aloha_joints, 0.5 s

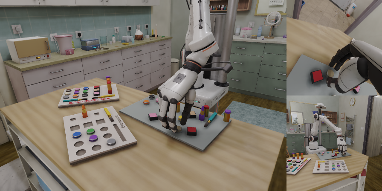R joints -31 11 113 -55 43 64, 598 229 46, -1 -1 -100, 97 -22 0, 34, tips 21 39 176, 34 95 178, 9 94 178, -14 57 94, -30 55 85. Torso joints 423. Base. Camera 1120 524 421, -69 -60 -40, -65 76 -3
[-0.534, 0.191, 1.967, -0.966, 0.746, 1.118, 0.25, 0.021, 0.039, 0.176, 0.034, 0.095, 0.178, 0.009, 0.094, 0.178, -0.014, 0.057, 0.094, -0.030, 0.055, 0.085, 0.423, 0.000, 0.000, 0.000]

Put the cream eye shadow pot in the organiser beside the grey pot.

[-0.536, 0.207, 1.980, -0.990, 0.722, 1.164, 0.15, 0.021, 0.044, 0.176, 0.034, 0.086, 0.178, 0.009, 0.088, 0.178, -0.014, 0.057, 0.093, -0.030, 0.056, 0.085, 0.423, 0.000, 0.000, 0.000]
